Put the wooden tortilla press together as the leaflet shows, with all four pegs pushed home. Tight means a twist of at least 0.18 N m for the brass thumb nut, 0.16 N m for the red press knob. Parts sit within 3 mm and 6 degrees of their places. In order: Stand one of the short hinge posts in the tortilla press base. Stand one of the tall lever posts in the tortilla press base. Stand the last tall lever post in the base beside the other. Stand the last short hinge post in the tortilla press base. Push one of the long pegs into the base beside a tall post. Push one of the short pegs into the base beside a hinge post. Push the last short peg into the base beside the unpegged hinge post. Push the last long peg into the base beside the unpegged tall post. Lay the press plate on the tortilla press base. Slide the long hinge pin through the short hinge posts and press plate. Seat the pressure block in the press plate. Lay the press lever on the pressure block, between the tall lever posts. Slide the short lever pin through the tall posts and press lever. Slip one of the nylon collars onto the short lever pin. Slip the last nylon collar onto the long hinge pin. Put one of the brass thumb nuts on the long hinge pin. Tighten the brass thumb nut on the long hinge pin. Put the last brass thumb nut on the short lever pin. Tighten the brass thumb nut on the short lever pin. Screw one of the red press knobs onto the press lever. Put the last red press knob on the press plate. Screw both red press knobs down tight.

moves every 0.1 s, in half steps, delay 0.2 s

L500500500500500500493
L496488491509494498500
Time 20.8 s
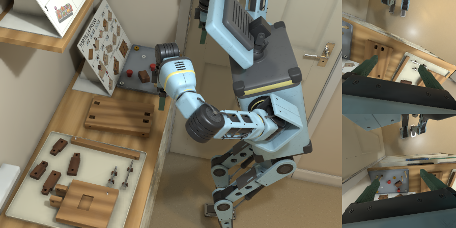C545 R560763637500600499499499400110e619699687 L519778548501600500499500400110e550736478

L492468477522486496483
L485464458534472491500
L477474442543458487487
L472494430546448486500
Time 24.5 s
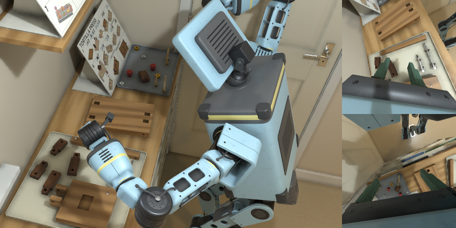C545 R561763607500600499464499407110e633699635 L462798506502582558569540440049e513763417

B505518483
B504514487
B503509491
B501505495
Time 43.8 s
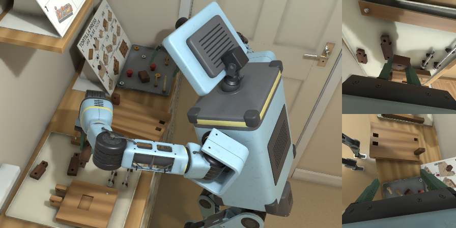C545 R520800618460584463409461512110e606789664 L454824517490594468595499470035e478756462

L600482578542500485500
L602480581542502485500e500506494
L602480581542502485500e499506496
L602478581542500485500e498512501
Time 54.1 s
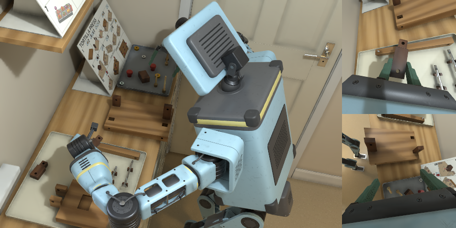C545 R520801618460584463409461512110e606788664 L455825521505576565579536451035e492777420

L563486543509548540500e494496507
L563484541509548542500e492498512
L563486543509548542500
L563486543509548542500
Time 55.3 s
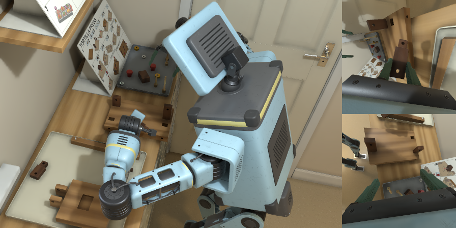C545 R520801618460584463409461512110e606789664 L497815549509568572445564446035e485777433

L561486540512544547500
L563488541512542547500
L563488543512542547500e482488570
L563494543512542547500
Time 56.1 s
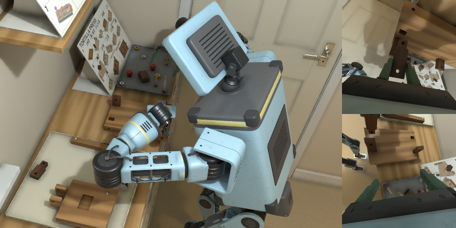C545 R520801618460584463409461512110e606789664 L525811568512563577401508509035e477776461

hold
hold
hold
L499512498
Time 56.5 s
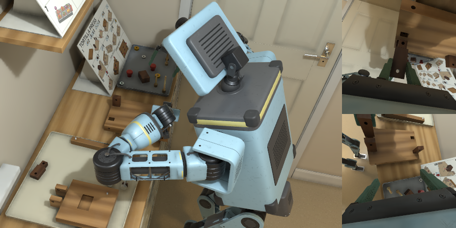C545 R520800618460584463409461512110e606789664 L528815570512562578401500516035e477779464

L499524498
L499526498
L499526498499500498500
L499526498
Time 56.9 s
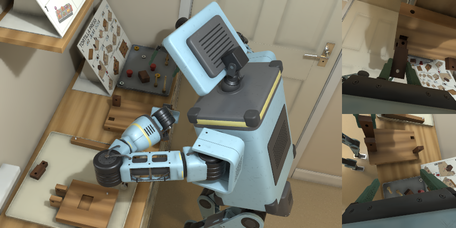C545 R520801618460584463409461512110e606789664 L528818570512562578401500516035e477781464

L500526500
L501528498
L501524498
L499514498
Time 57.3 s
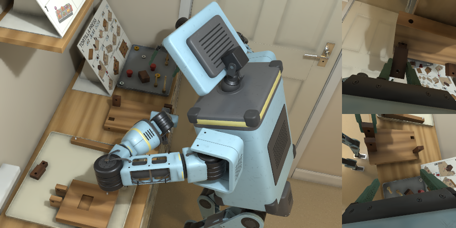C545 R520801618460584463409461512110e606789664 L528824570513562578401501516035e478786463

hold
hold
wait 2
L501502498499500502509
hold
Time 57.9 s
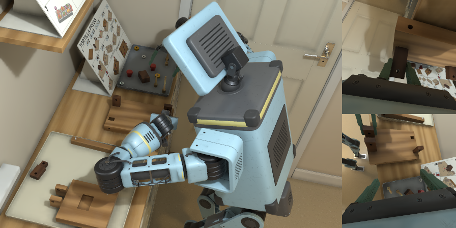C545 R520801618460584463409461512110e606789664 L528826570513561578401501516035e478788462

L501498498498500499514
L499490496
L496476491
L490456476499498498500
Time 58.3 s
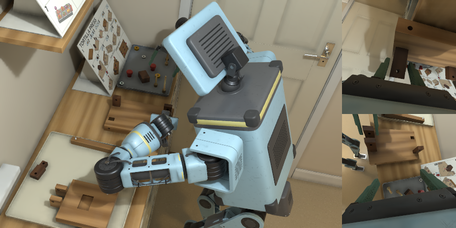C545 R520801618460584463409461512110e606789664 L528826569513562577401501516049e478788462

L479442463494492492500e495436459
L454458456483478481500
L430484453474466468500
L417504454471458463500
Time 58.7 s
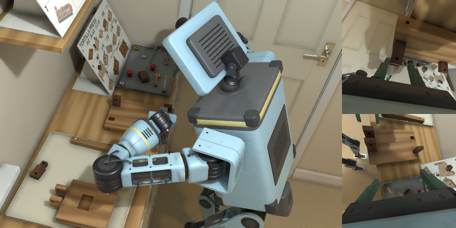C545 R520800618460584463409461512110e606789664 L526818564512563576401504513049e478779457

L414510457471454465500
L416510458470452467500
L416510458469452468500e507478475
L417510456471450471500e507480483
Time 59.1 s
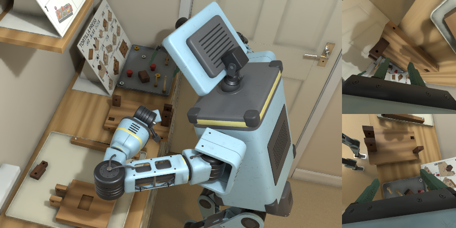C545 R520801618460584463409461512110e606789664 L506817553508577563408531474049e480772445

L417510456472448473500e506484487
L417510456473446478500
L415510455472444480500
L416508458474444482500
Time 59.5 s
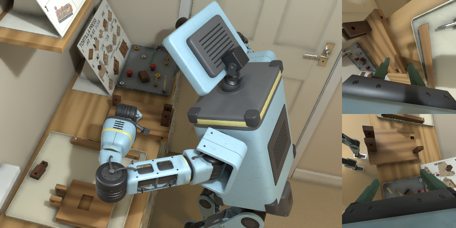C545 R520800618460584463409461512110e606788664 L488820543505588547434539435049e481768440

L416508458475444485500
L417508456474442489500
L417508456476440491500e495482517
L417508456477440493500
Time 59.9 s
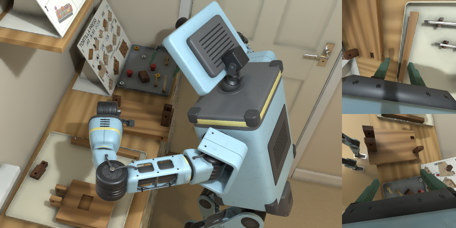C545 R520801618460584463409461512110e606788664 L469822534501595530474529408049e481766441

L417506456476440495500
L415506455478440498500
L417506456479440502500
L417508456478440504500
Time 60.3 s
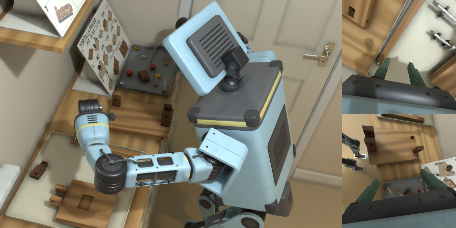C545 R520800618460584463409461512110e606788664 L450823524497599511521511403049e480763445

L416506458479440507500
L414506457478438510500
L415506455479440515500
L417510456481442517500
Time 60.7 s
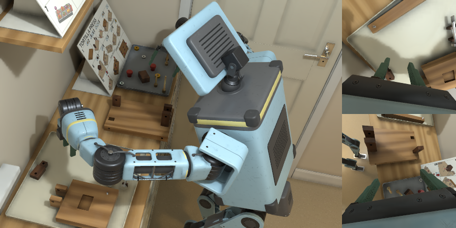C545 R520800618460584463409461512110e606788664 L432825514493599492563498422049e478762452

L420516459482444518500
L440524470487458515500
L464530481491476510500
L484520491496490507500
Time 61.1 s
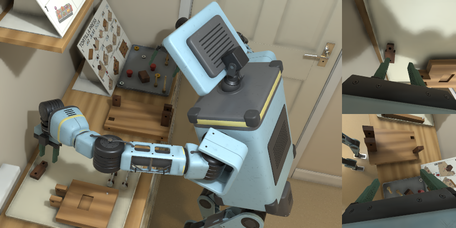C545 R520801618460584463409461512110e606788664 L414828504490596474590498456049e476764465

L494506498499498504500
hold
hold
hold
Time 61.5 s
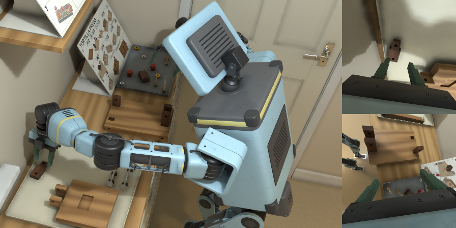C545 R520800618460584463409461512110e606788664 L411831503488595471593500464049e476767470

L500502500
L500502500
L500502500
hold
hold
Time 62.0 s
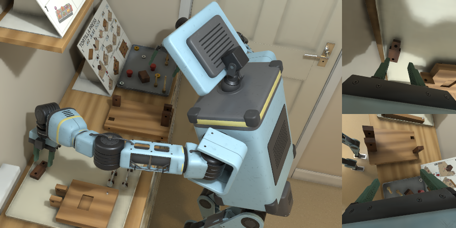C545 R520800618460584463409461512110e606788664 L411831503488595471593500463049e476767470

L482528505501500498500
L467554507
L476556506
L493538502
L514518494
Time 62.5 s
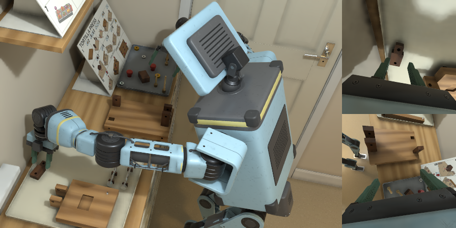C545 R520801618460584463409461512110e606788664 L407837503489595471593499463049e477772477

L529506487
L522504490
L507508498
L499510502
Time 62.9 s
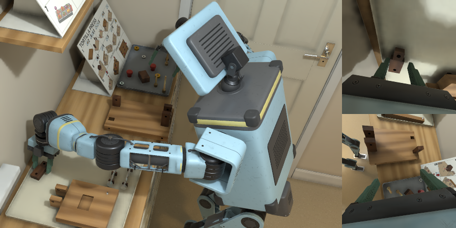C545 R520800618460584463409461512110e606788664 L410843502489595471593500463049e476774473

L501508502500500500496
L500506500
L499504498500500500460
L500504500500500500460
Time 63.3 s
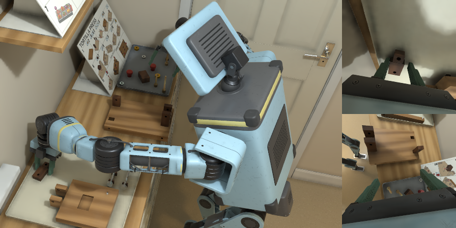C545 R520801618460584463409461512110e606788664 L411844502489595471593500463045e476774472

L500504500500500500490
L500504500501500498490
L500504500500500500490
hold
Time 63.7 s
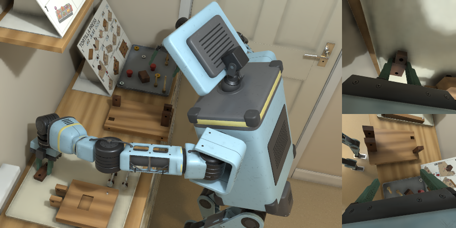C545 R520800618460584463409461512110e606788664 L410845502489595471593500463035e476774472

hold
hold
hold
hold
R481490478503494505489 L501480498
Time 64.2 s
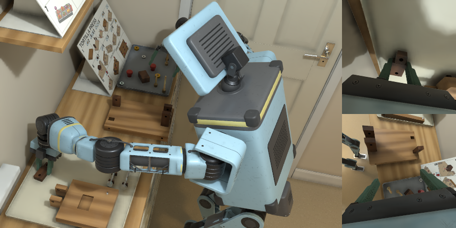C545 R520801618460584463409461512110e606788664 L410845502489595471593500463035e476774472

R461480456506488510472 L504452501502498499500e499466489
R445472437511482513500 L513428512507482498500
R436466424512478518470 L530424527512466495500
R432464418511478520500 L542440541517452492500
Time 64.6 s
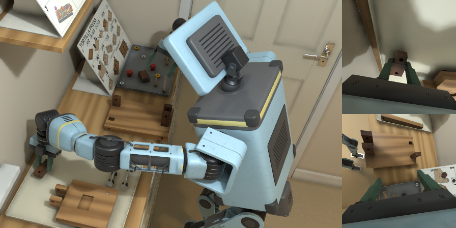C545 R514798612458583463410457505087e600789663 L411838503490595472594500466035e476771471

R429462420513478520479 L551462548518442488500
R429462420513478520500 L554474551515438485500
R431464420513480518486 L554478553513436483500
R442470432510482515500 L552478552511436482500
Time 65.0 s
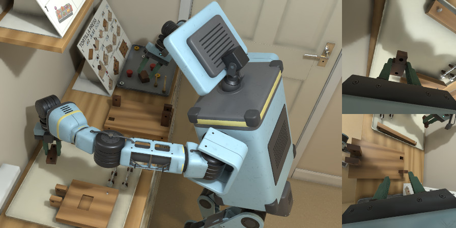C545 R499790594453580463418445485047e578788656 L421826512505598482600496504035e476765471

R456476448509486513500 L552476552507436481500
R477486473 L556476553504438478500
R494496492501498504500 L556476553503438476500
L554474553499438475500
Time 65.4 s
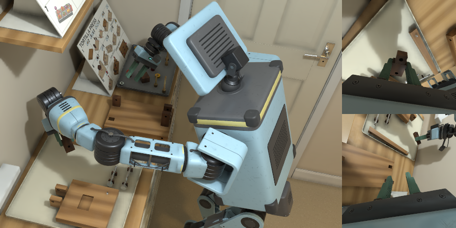C545 R487783580449578463427438471036e562784646 L432821523524597496585481550035e477765473

L552474552497440472500
L552474550494440469500
L550474550490442468500
L552474552489444466500e500498506
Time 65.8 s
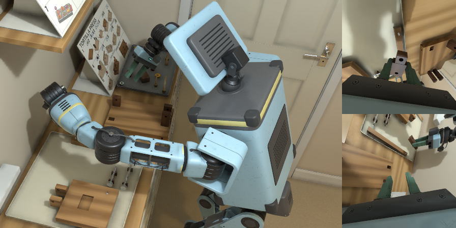C545 R487783580448577463428437471036e561784646 L444815535542590511548468582035e477765475

L552474552487444465500
L552472552486446463500
L552470550484450460500
L550474550481452457500
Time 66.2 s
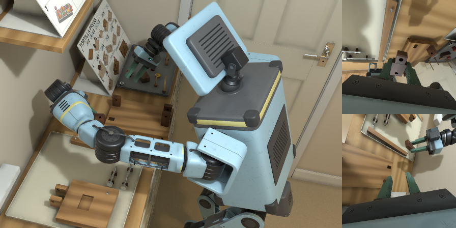C545 R487783580448577463428437471036e561784646 L456809547556579524500471596035e477765476

L550472552479454457500
L550472552478456454500
L550470550476458452500
L550470550476462452500
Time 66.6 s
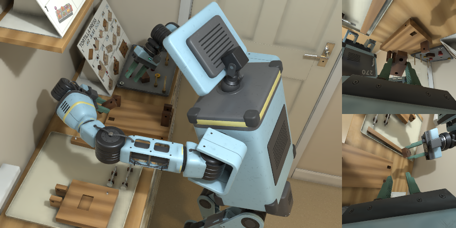C545 R487783580448577463428437471036e561784646 L466804556567565534464489592035e477767477

L548472549474464451500
L540476543477472458500
L529482531482480468500
L516488517491488481500
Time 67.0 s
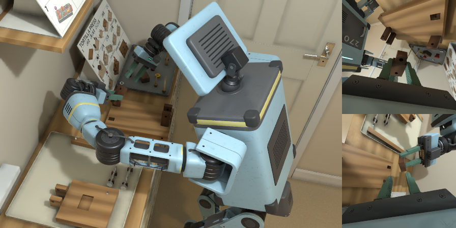C545 R487783580448577463428437471036e561784646 L478796569577544546439528574035e477769477

hold
hold
hold
R488508490
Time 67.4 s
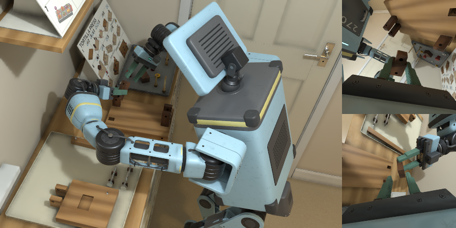C545 R487783580448577463428437471036e561784646 L481794572578538549438540568035e477770478

R476516481498500499500
R473526478
R474528480499500502491
R485520487
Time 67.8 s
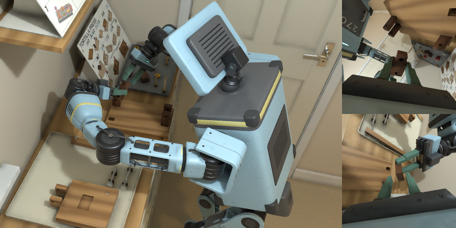C545 R485785578448577463428437471036e559785644 L481794572578538549438540568035e477770478

R493508496500500500466
R498502499
R498502499
hold
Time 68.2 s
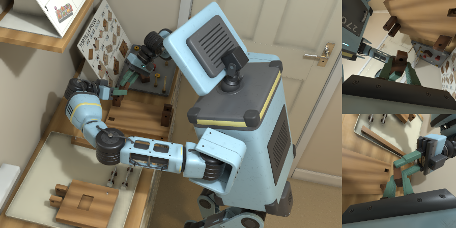C545 R481789575448577462428437471018e557787642 L481794572578538549438540568035e477770478

L502500501
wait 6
L498498499500502500518
L495496496
R496506499506496502500 L476490481
R492516498518486503500 L450480455
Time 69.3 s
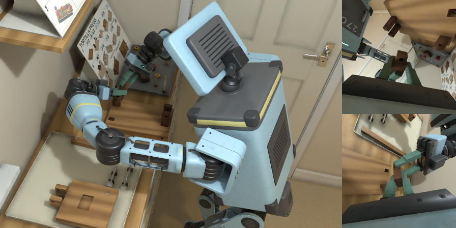C545 R481790575448577462428437471017e557787642 L481794572578538549438540568043e477770478

R485526496532478505500 L435476430499498502500
R480532496543470504500 L434482411500498506500
R478538496549464503500 L446496397498496514500
R478538498549462502500 L461510389494492527500e507472394
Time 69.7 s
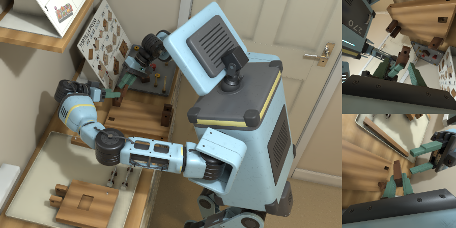C545 R479793575450580468433440456017e555785640 L471791563578539549438539568053e476769475

R478538498548462499500 L474518385492488537500e517464374
R478538496547462497500 L479520382490488543500e528470373
R480544496545460494500 L481524382489488545500
R478546498544458492500 L479522382489488545500
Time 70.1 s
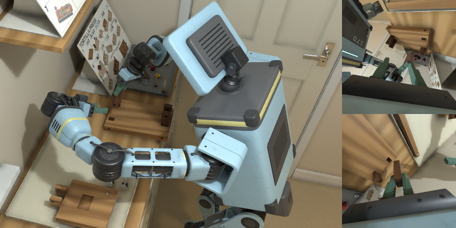C545 R474802574455588486451463421017e548780634 L462792539566554552427529562053e478763453

R482546499536466491500 L481520393489490540500
R488544499525476493500 L485516413491492533500
R494532500514486496500 L491510443494496521500
R498514499 L496504478495498509500
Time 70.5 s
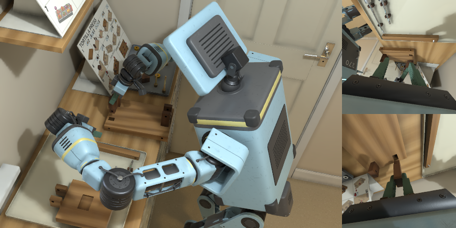C545 R469812573462593503477493403017e543776626 L457796513539576551416507554053e488760427

R499504502 L499500498
R499502502500500500500
R500500500
hold
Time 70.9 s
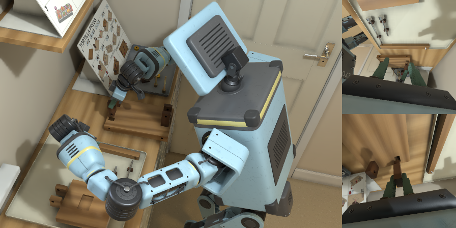C545 R468816573464593506483500401017e542777624 L456798506530581550414500552053e492761421

hold
R500498500 L500498500
hold
hold
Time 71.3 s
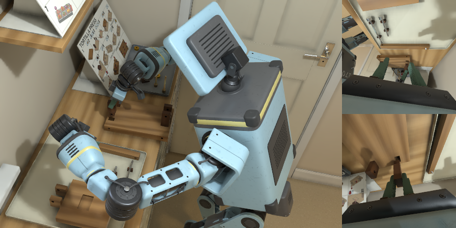C545 R468816573464593506483500401017e541777624 L456798506530581550414500552053e492761421

hold
R499512498
R499524498
R499528498
R498528499499498498500
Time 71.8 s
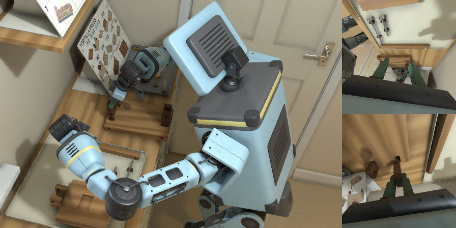C545 R468817573464593506483500401017e541777624 L456797506530581550414500552053e492760421

R498528499
R501528498500500500500
R502528499
R500524500
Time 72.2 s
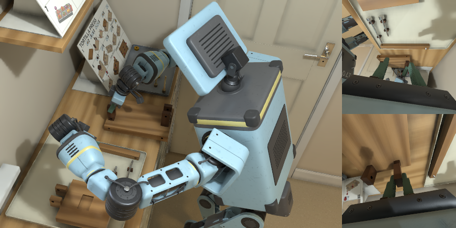C545 R468823573465593505484500401017e542780624 L456797506530581550415500552053e491760421

R500514500
hold
hold
hold
